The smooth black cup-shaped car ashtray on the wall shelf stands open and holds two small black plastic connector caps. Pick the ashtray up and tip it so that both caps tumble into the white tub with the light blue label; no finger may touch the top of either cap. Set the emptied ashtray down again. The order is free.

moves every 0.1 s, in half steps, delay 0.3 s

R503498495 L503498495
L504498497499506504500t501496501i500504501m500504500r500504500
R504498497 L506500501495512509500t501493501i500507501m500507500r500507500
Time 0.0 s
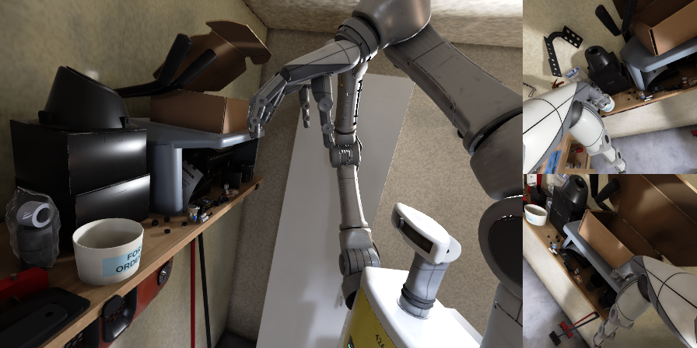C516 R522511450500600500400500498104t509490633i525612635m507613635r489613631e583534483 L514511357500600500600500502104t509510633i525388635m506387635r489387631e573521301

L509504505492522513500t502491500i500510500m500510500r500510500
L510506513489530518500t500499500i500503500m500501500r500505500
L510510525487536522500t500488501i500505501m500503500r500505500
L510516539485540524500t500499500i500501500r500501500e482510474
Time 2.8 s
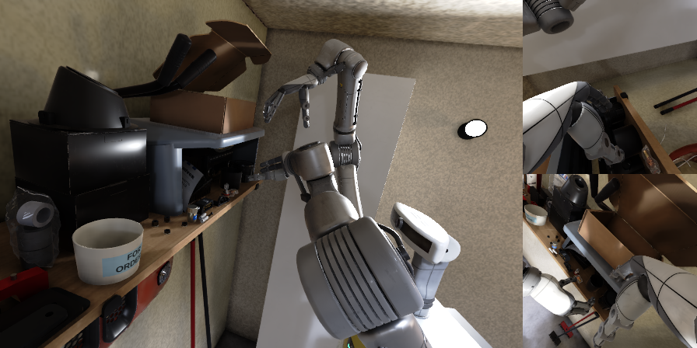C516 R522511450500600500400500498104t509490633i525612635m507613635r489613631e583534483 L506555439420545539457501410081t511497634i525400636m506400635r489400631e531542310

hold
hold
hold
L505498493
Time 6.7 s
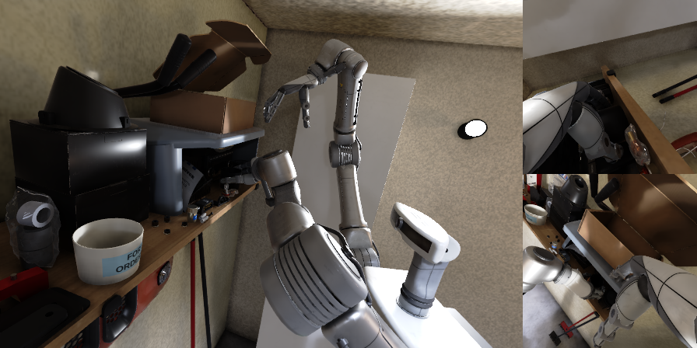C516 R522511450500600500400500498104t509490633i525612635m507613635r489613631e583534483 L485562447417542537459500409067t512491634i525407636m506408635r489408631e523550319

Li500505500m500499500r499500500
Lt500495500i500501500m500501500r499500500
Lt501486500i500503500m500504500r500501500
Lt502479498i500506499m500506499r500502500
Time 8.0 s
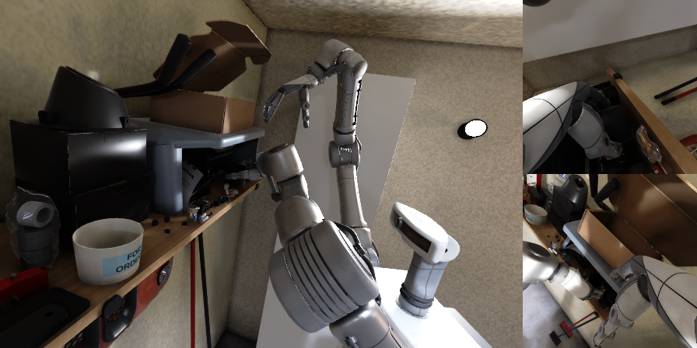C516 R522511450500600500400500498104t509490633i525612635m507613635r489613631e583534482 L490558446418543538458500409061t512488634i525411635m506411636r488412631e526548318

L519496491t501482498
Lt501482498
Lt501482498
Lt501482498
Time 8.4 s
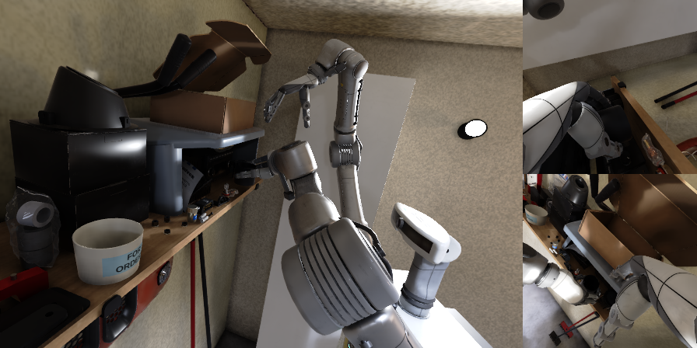C516 R522511450500600500400500498104t509490633i525612635m507613635r489613631e583534482 L497555443418544538458500409061t512488634i525411635m506411636r488412631e529545314

Lt501482498
Lt501482498
Lt500482498
L506498497t500482498
Lt500482498
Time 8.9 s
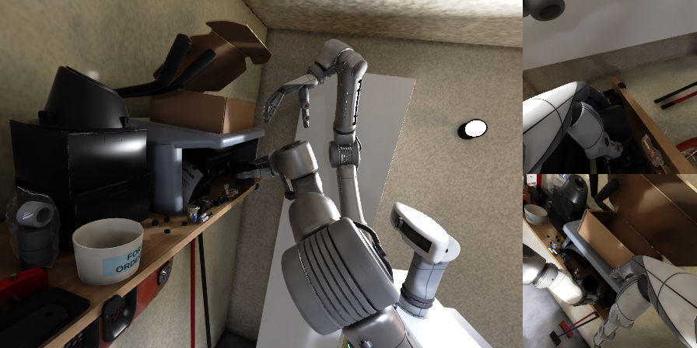C516 R522511450500600500400500498104t509490633i525612635m507613635r489613631e583534482 L497556443418544538458500409061t512488634i525411635m506411636r488412631e529545314

Lt500482498
Lt500482498
Lt500482498
L505496493502500498500t500482498
L515492478507500493500t500482498
L524486458512500488500t500482498
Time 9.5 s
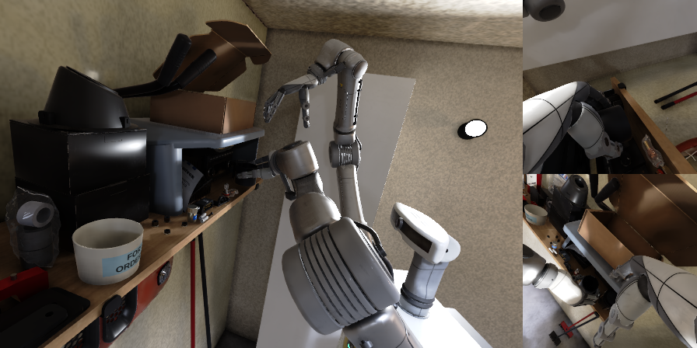C516 R522511450500600500400500498104t509490633i525612635m507613635r489613631e583534482 L497556443418544538458500409061t512488634i525411635m506411636r488412631e529545314

L520484428515498482500t500482498e500508429
L510484403517498477500t500482498e500516407
L498484389519498477500t500482498e498528393
L489484382519498477500t500482498e504536388
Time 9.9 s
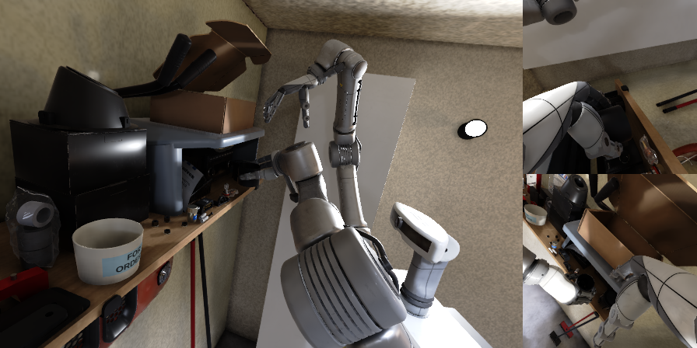C516 R522512451500600500400500498104t509490633i525612635m507613635r489613631e583534482 L500554437421547540458508409061t512488634i525411635m506411636r488412631e528545309

L481486384519498477500t500482498r500503500e512538389
L477486384519498477500t500482498e519540394
L473486385519500475500t500482498e523544399
L471486385519500475500t500482498
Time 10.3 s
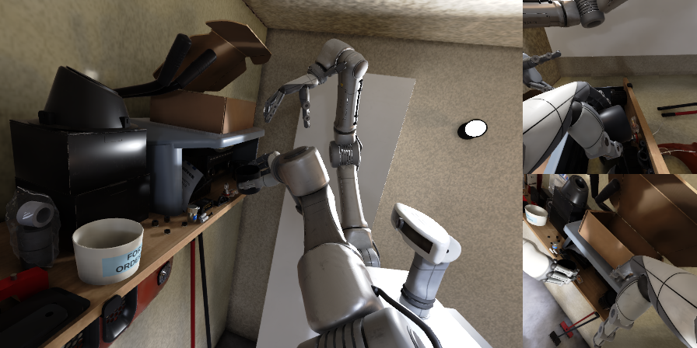C516 R522511450500600500400500498104t509490633i525612635m507613635r489613631e583534482 L499551413429553547463528411061t512488634i525411635m506411636r488412631e529551286

L467484384519498477500t500482498
L463484384519496475500t500482498
L459482387520498473500t500482498
L455480389520498473500t500482498e512556448
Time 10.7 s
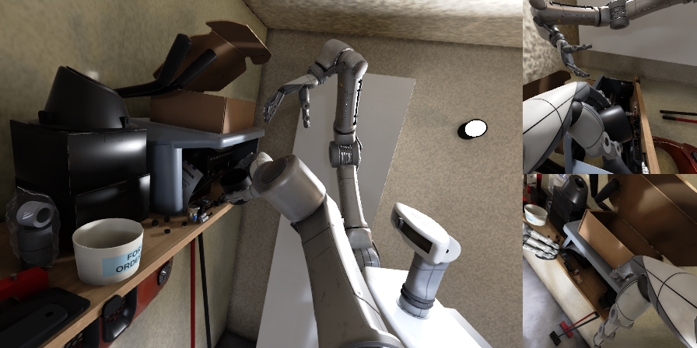C516 R522511450500600500400500498104t509490633i525612635m507613635r489613631e583534483 L493548389439558554470547417061t512488634i525411635m506411636r488412631e534560264

L450480392522498472500t500482498e510552458
L446478397526498470500t500482498e503550467
L441476406527496466500t500482498
L440476420527496466500t500482498
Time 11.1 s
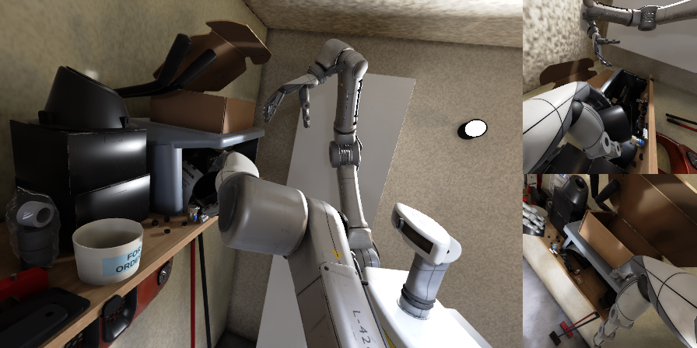C516 R522511450500600500400500498104t509490633i525612635m507613635r489613631e583534483 L483545365450560563482564425061t512488634i525411635m506411636r488412631e538573249

L441480446526498468500t500482498
L447486471522498472500t500482498
L458490490517498479500t500482498
L472494502512498486500t500482498
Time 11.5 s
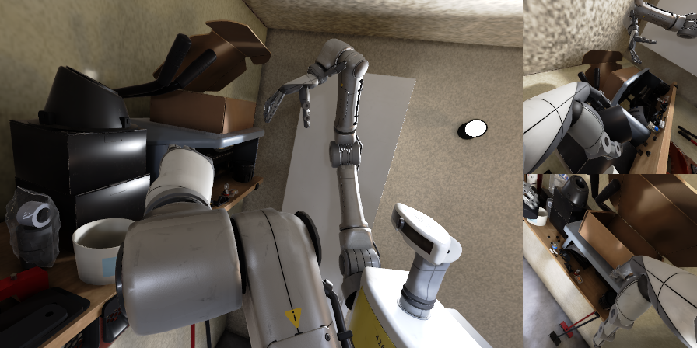C516 R522511450500600500400500498104t509490633i525612635m507613635r489613631e583534483 L471540346463556574502580440061t512489634i525411635m506411636r488412631e538582244

L488498504t500482498
Lt500482498
Lt500482498
Lt500482498
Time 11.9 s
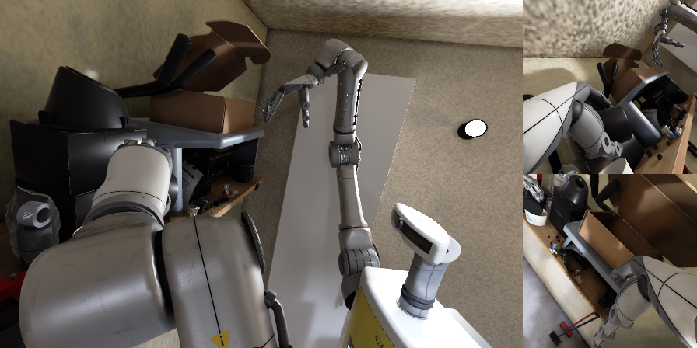C516 R522511450500600500400500498104t509490633i525612635m507613635r489613631e583534483 L462539344470552580514585450061t512489634i525411635m506411636r488412631e533586246

Lt500482498
L502498502t500482498
L503498504t499482498
L503498506t499481498
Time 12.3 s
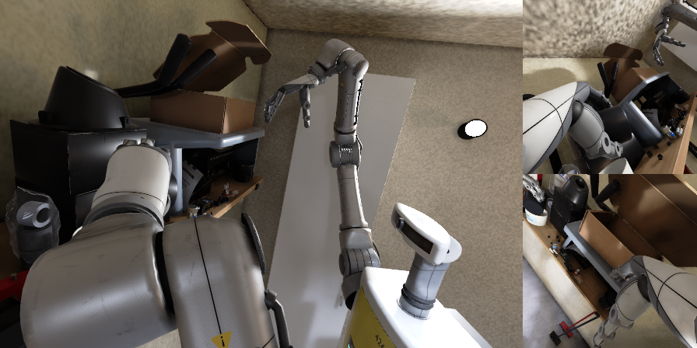C516 R522511450500600500400500498104t509490633i525612635m507613635r489613631e583534483 L462539344470552580514585450061t512489634i525412635m506411636r488413631e533586246

L503498506t499481498
Lt499482498
Lt499482498
Lt499482498
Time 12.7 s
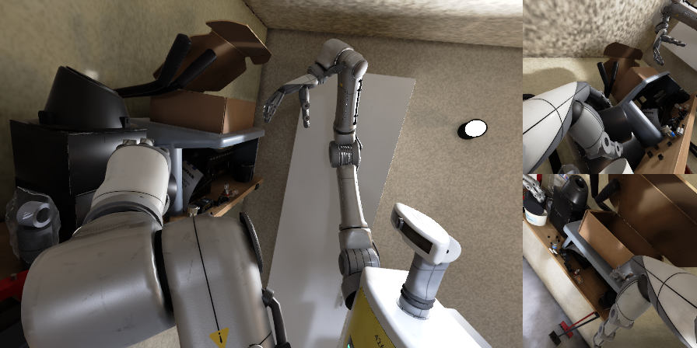C516 R522511450500600500400500498104t509490633i525612635m507613635r489613631e583534483 L462539345470552580514585450061t512489634i525412635m506411636r488413631e533585246

L504498499502500498500t499481498
L504498499505500493500t499481498e504496499
L502498500508500489500t499482498
L502500498512500484500t499482498
L501502496517498479500t499482498
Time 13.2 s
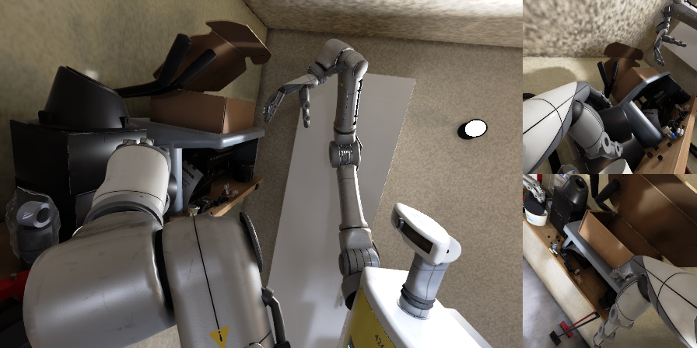C516 R522511450500600500400500498104t509490633i525612635m507613635r489613631e583534483 L462539345471552581516586451061t512489634i525412635m506411636r488413631e533585246

L499502496519498475500t499481498
L497502496521500475500t499481498e495520495
L495500495521500475500t499481498
L495502493520500473500t499482498
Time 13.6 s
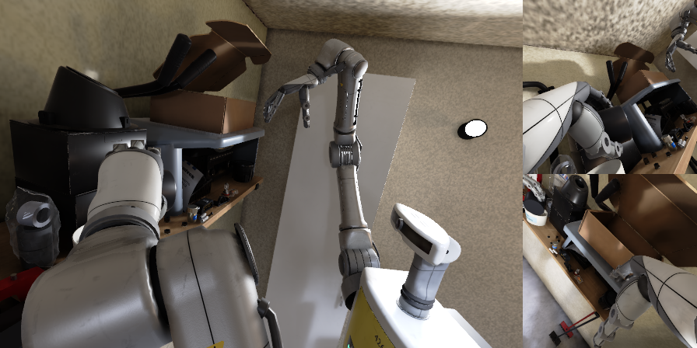C516 R522511450500600500400500498104t509490633i525612635m507613635r489613631e583534482 L462539344477547585528587460061t512489634i525412635m506411636r488413631e535585245

L495500493520500473500t499482498
L495500493521502475500t499481498e495518497
L495500493521502475500t499481498e495518497
L493502491521500475500t499481498e497514496
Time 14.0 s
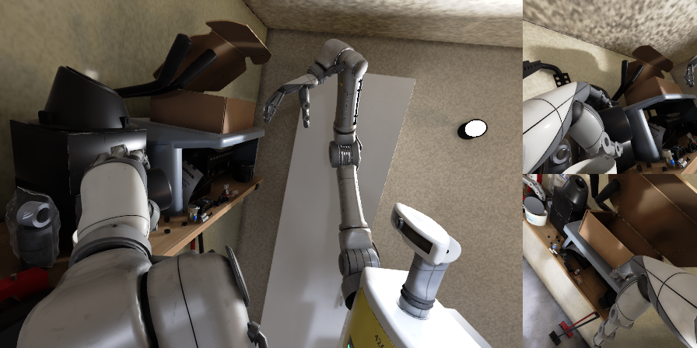C516 R522511450500600500400500498104t509490633i525612635m507613635r489613631e583534483 L460540343486537592546585473061t512489634i525412635m506411636r488413631e536588243

L492502489520500475500t499482498e499512496
L492502489521502475500t499482498e501508496
L493502491519502475500t499481498e500506498
L495502493515502478500t499481498e500508498
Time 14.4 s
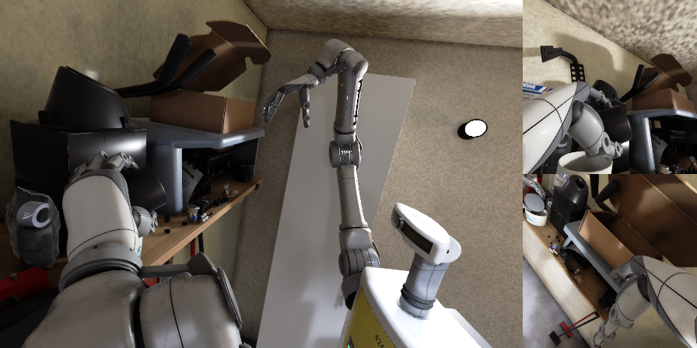C516 R522511450500600500400500498104t509490633i525612635m507613635r489613631e583534483 L458539342492524597561578485061t512489634i525412635m506411636r488413631e536590242

L495502495512500484500t499482498e500506498
L497500496509500491500t499482498m500507498
L502500500505500495500t499482498
Lt499481498
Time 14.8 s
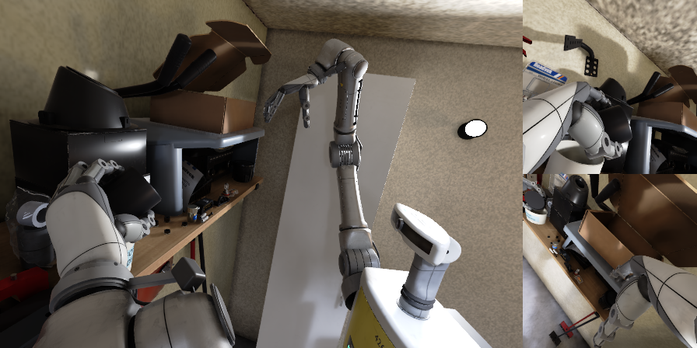C516 R522511450500600500400500498104t509490633i525612635m507613635r489613631e583534483 L456540340497512599574567494061t512489634i525412635m506411636r488413631e537592240

Lt499481498m500506499
Lt499481498
Lt499481498
Lt499481498
Lt499481498
Lt499481498
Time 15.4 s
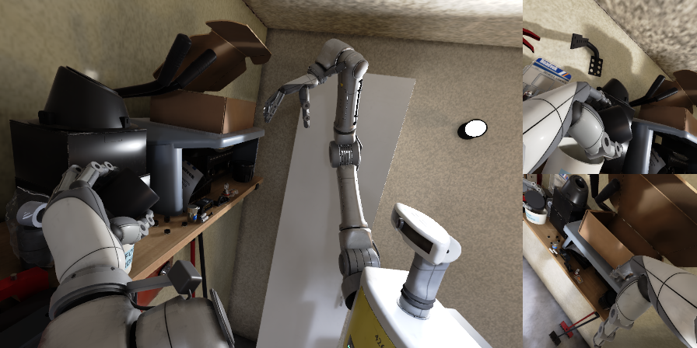C516 R522511450500600500400500498104t509490633i525612635m507613635r489613631e583534483 L456540339497509600576564496061t512489634i525412635m506412635r488413631e538592240

L506498499t499481498
Lt499481498i500509499
L504498501t499481498
Lt499481498
L512496500497500505500t499481498
L530492500490500512500t499481498
L549488503483502523500t499481498
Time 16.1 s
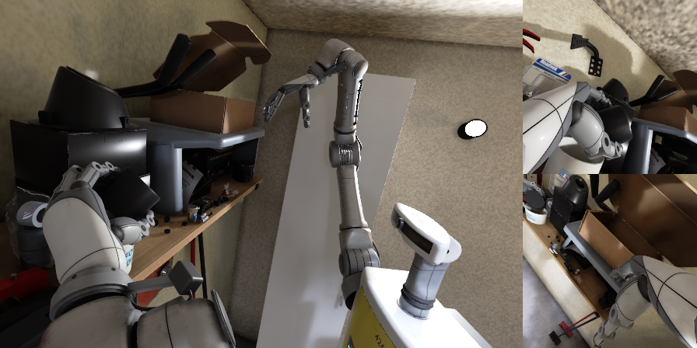C516 R522511450500600500400500498104t509490633i525612635m507613635r489613631e583534483 L456540339497509600576564496061t512489634i525412635m506412635r488413631e538592240

L562486509476502532500t499481498
L568492520471502537500t499481498
L568496534470502541500t499481498e500496502
L565502553470504543500t499481498e493488509
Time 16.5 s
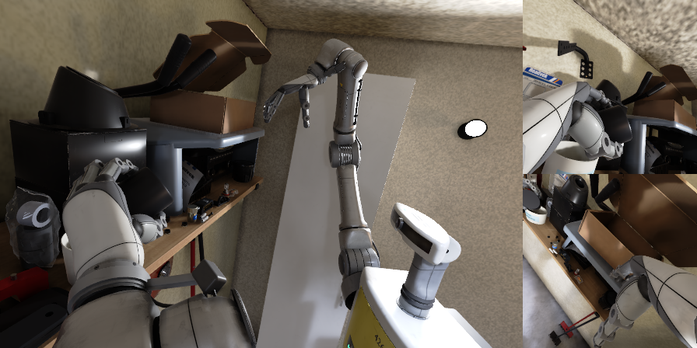C516 R522511450500600500400500498104t509490633i525612635m507613635r489613631e583534483 L463539339496518598568573489061t512489634i525412635m506412635r488413631e539592238

L561506568470504543500t499481498
L559512584468504541500t499481498
L559514596468502541500t499481498
L559516609470502541500t499481498
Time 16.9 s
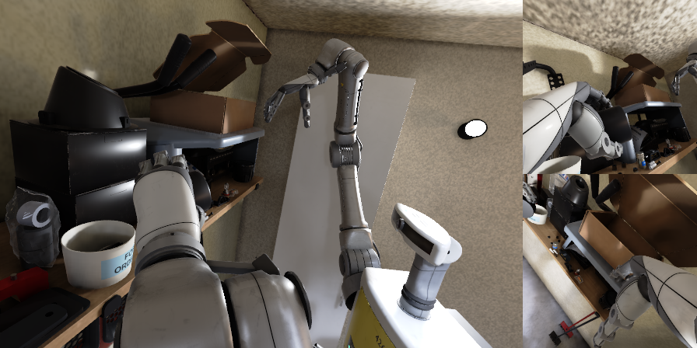C516 R522511449500600500400500498104t509490633i525612635m507613635r489613631e583534483 L478540350487540591539586468061t512489634i525412635m506412635r488413631e540589239

L558518615472502541500t499481498e493424548
L556518619472502541500t499481498e498410557
L554518619471502539500t499481498e492414568
L552518620471502537500t499481498e469438579
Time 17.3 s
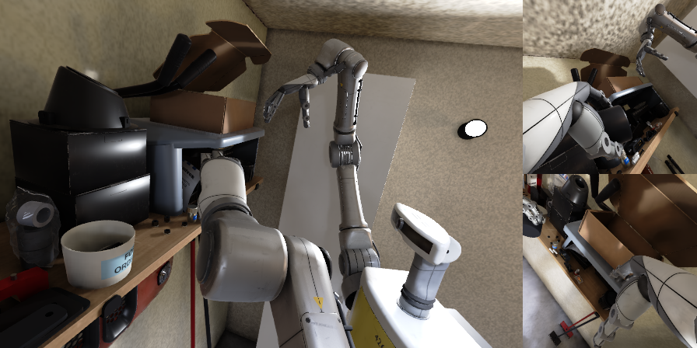C516 R522511450500600500400500498104t509490633i525612635m507613635r489613631e583534483 L488544369476553581515585449061t512489634i525412635m506412635r488413631e538581244

L550518620473504536500t499481498e451462590
L546516621473504538500t499481498e453462602
L546514621472502541500t499481498e468452610
L545512615472502543500t499481498e487442613
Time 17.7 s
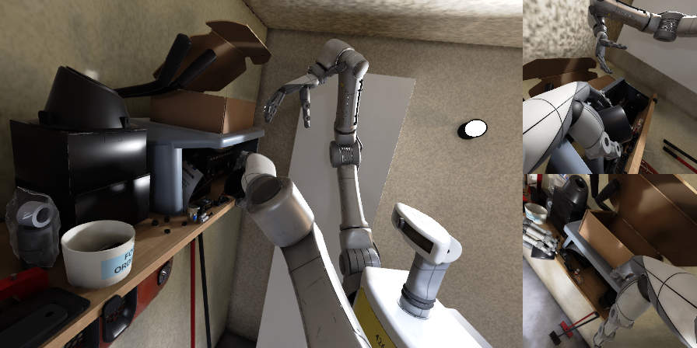C516 R522511450500600500400500498104t509490633i525612635m507613635r489613631e583534483 L499550398458561567488570429061t512489634i525412635m506412635r488413631e533561264

L540510607472502543500t499481498
L530508595470502543500t499481498
R505498495 L518508580470502541500t499481498
L499506563470502541500t499481498
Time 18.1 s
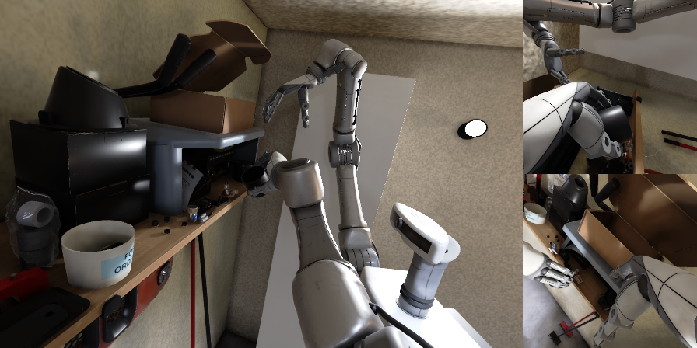C516 R521512450500600500400500498104t509490633i525612635m507613635r489613631e583534483 L506553421443560556470549418061t512489634i525412635m506412635r488413631e529552282

L482504545472502541500t499481498
L463506534478502532500t499481498
L439510527488500516500t499481498e497500549
L431514524495498507500t499481498e484512543
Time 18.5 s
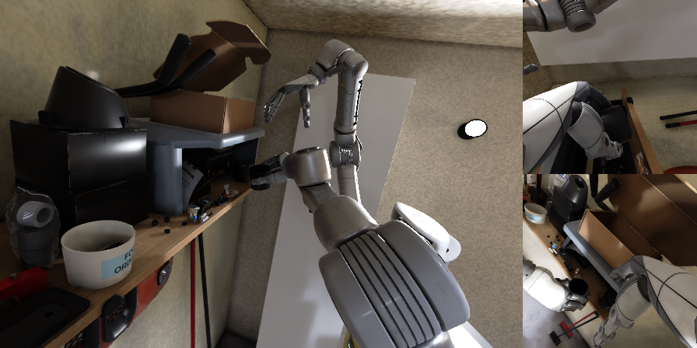C516 R522511450500600500400500498104t509490633i525612635m507613635r489613631e583534483 L507555438426550544458516411061t512489634i525412635m506412635r488413631e536539303

L435518522497496505500t499481498e480516539
L448518518497496505500t499481498e481516535
L464518514497496505500t499481498e484516527
L481516507t499481498e487514518
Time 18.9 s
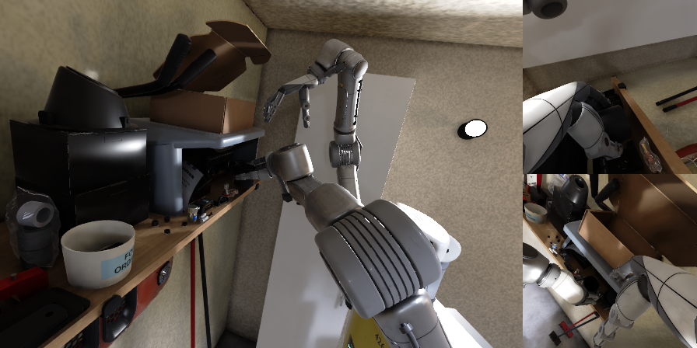C516 R522511450500600500400500498104t509490633i525612635m507613635r489613631e583534482 L494557444420545539457503410061t512489634i525412635m506412635r488413631e537538314

L492512499500498502500t499481498
L499508496t499481498
L501504496t499481498
Lt499481498
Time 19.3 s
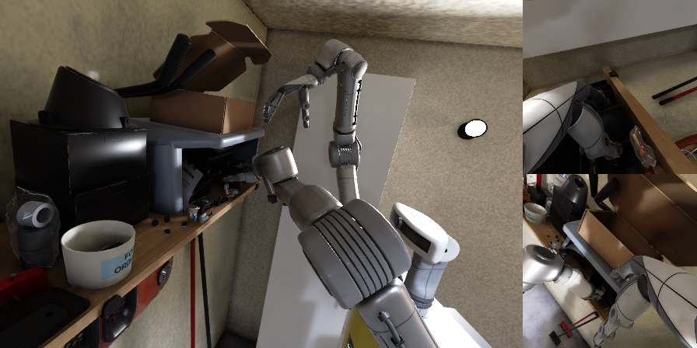C516 R522512450500600500400500498104t509490633i525612635m507613635r489613631e583534482 L486562448418544536459500409061t512489634i525412635m506412635r488413631e534540320

Lt499481498
Lt499481498
Lt499491500i499505500m500503500r500501500
Lt500499500i500499500m500500501r500500501
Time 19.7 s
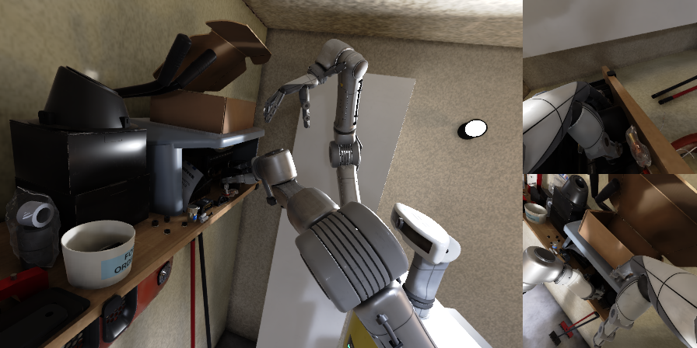C516 R522511450500600500400500498104t509490633i525612635m507613635r489613631e583534482 L486562447418544536460500409061t512489634i525412635m506412635r488413631e533541320

Lt500501500m500499500r500499500
hold
Li500499500m500499499r500499499
Lt500501500m500498500r500498500
Lt499504500i500494500m500495500r500494500
Lt499508500i500492500m500492500r500490500
Lt499505500i500493500m500493500r500491500
hold
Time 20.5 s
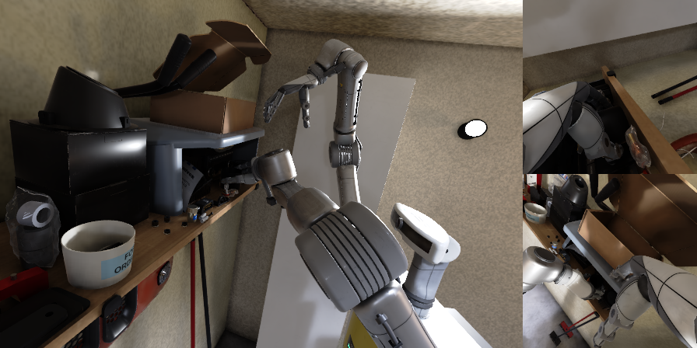C516 R522511450500600500400500498104t509490633i525612635m507613635r489613631e583534482 L486563448418544536460500409065t512491634i525410635m506410635r488411631e533541320

hold
Lr500497500
L512494496
L523488491
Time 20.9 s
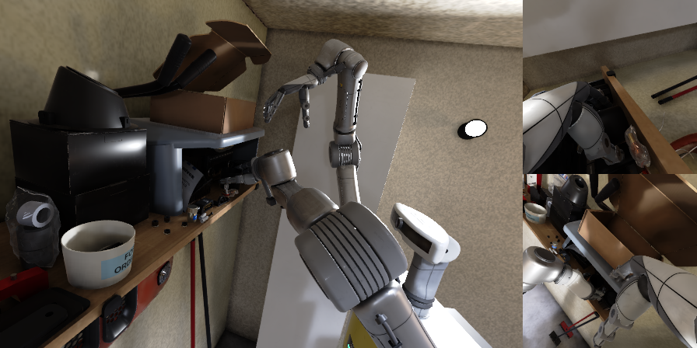C516 R522511450500600500400500498104t509490633i525612635m507613635r489613631e583534482 L486563447418544536460500409080t511497634i525402635m506401635r488402631e533541320

L538480484
L553476476
L564474470500498498500r500501500
L572476469e537470476
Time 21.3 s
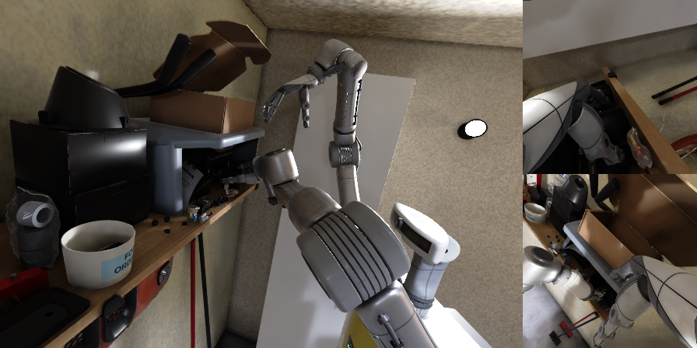C516 R522512450500600500400500498104t509490633i525612635m507613635r489613631e583534482 L488562447418544536460500409080t511497634i525402635m506401635r488400631e534540319

L573480471500498498500
L565484474500498498500
L552488480
L536492485
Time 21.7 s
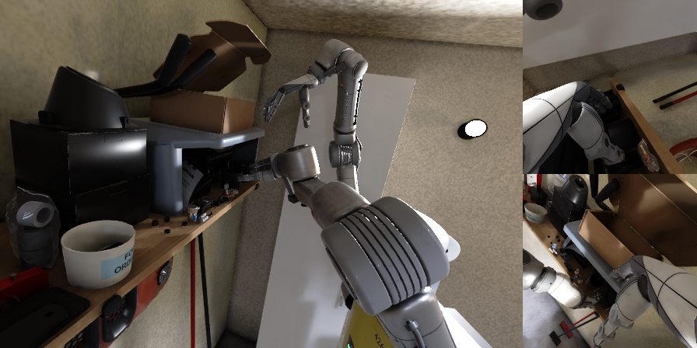C516 R522511450500600500400500498104t509490633i525612635m507613635r489613631e583534483 L502556441418544536460500408080t511497634i525402635m506401635r488400631e542534312

L523496489
hold
L505496495
hold
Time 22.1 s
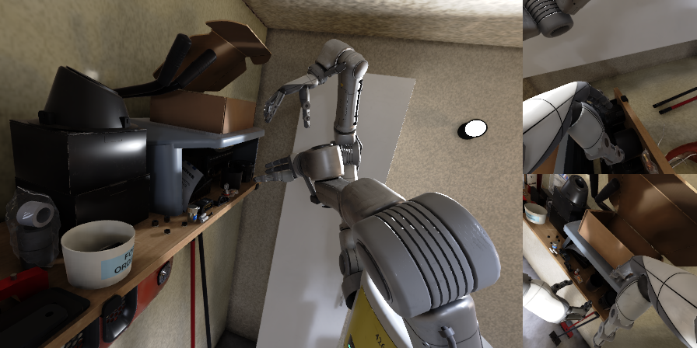C516 R522511450500600500400500498104t509490633i525612635m507613635r489613631e583534483 L512554438418545535461500408080t511497634i525402635m506401635r488400631e545532309

hold
hold
hold
L503500493
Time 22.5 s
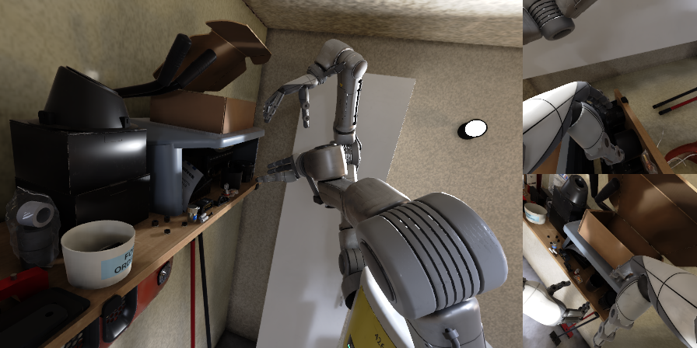C516 R522511450500600500400500498104t509490633i525612635m507613635r489613631e583534483 L513554437418545535461500408080t511497634i525402635m506401635r488400631e546531309

hold
hold
hold
hold
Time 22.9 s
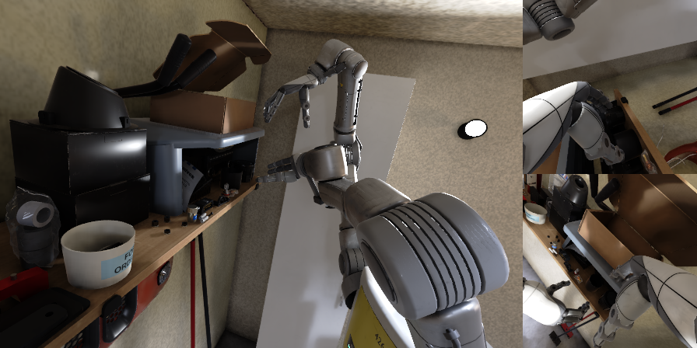C516 R522511450500600500400500498104t509490633i525612635m507613635r489613631e583534483 L513554437418545535461500408080t511497634i525402635m506401635r488400631e546531308

L504498497
hold
hold
hold
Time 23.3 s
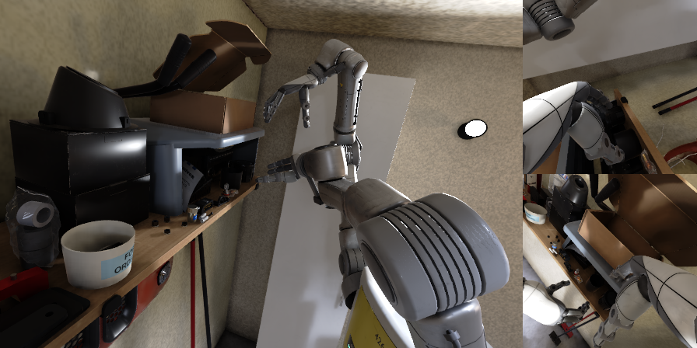C516 R522511450500600500400500498104t509490633i525612635m507613635r489613631e583534483 L513554437418545535461500408080t511497634i525402635m506401635r488400631e546532308

hold
hold
hold
hold
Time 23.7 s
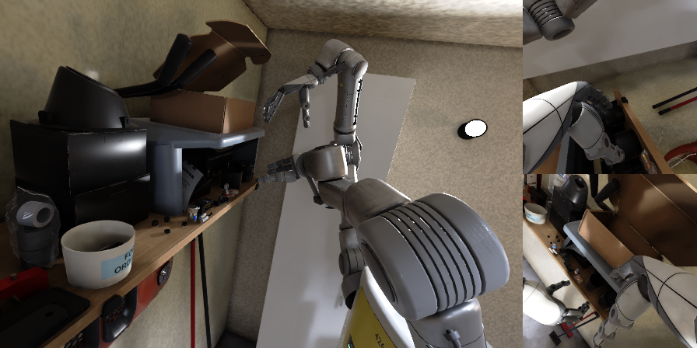C516 R522511450500600500400500498104t509490633i525612635m507613635r489613631e583534483 L513554437418545535461500408080t511497634i525402635m506401635r488400631e546531308

done
